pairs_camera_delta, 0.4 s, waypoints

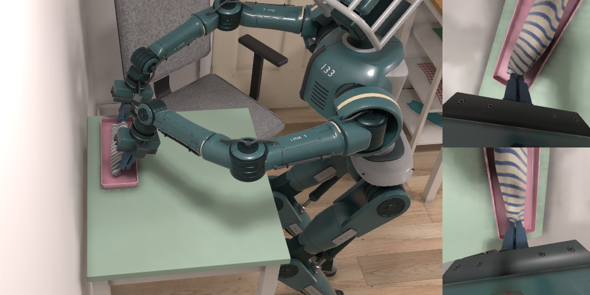R -294 -87 1876, -38 74 55, -86 -8 -50, 3. L -264 46 1738, -42 66 62, 86 8 50, 4. Base. Camera 1290, 6 -73 -68

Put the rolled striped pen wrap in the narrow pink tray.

R: position x=-22 y=+17 z=+11 rotation rx=-0.3 ry=+0.3 rz=+0.0 grip=-2 | L: position x=-22 y=+17 z=+11 rotation rx=+0.2 ry=+0.4 rz=-0.5 grip=+1 | base forward=+0 left=+0 turn_left=+0.0
